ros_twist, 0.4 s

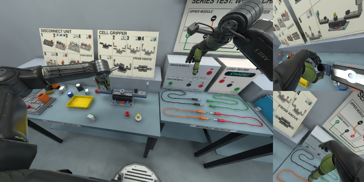R 555 -199 302, 0 0 -100, 100 0 0, 96, tips 15 -12 123, 21 106 124, 4 106 125, -13 107 122, -28 104 102. L 530 271 122, -1 -1 -100, -77 -64 1, 31, tips 15 -24 124, 23 -70 126, 6 -70 125, -10 -41 64, -22 -40 58. Base. Camera 105 12 531, 71 10 -70, 15 -99 0

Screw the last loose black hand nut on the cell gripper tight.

right_twist: {linear: {x: 0.000, y: -0.001, z: 0.000}, angular: {x: 0.00, y: 0.00, z: 0.00}}
right_gripper: {position: 0.096}
right_thumb: {thumb_x: 0.000, thumb_y: 0.000, thumb_z: 0.000}
right_index: {index_x: 0.000, index_y: 0.000, index_z: 0.000}
right_middle: {middle_x: 0.000, middle_y: 0.000, middle_z: 0.000}
right_ring: {ring_x: 0.000, ring_y: 0.000, ring_z: 0.000}
right_little: {little_x: 0.000, little_y: 0.000, little_z: 0.000}
left_twist: {linear: {x: 0.000, y: 0.000, z: 0.000}, angular: {x: 0.03, y: -0.01, z: 1.98}}
left_gripper: {position: 0.028}
left_thumb: {thumb_x: 0.000, thumb_y: -0.006, thumb_z: 0.000}
left_index: {index_x: 0.000, index_y: 0.006, index_z: 0.000}
left_middle: {middle_x: 0.000, middle_y: 0.006, middle_z: 0.000}
left_ring: {ring_x: 0.000, ring_y: 0.003, ring_z: 0.003}
left_little: {little_x: -0.001, little_y: 0.003, little_z: 0.002}
cmd_vel: {linear: {x: 0.000, y: 0.000}, angular: {z: 0.000}}
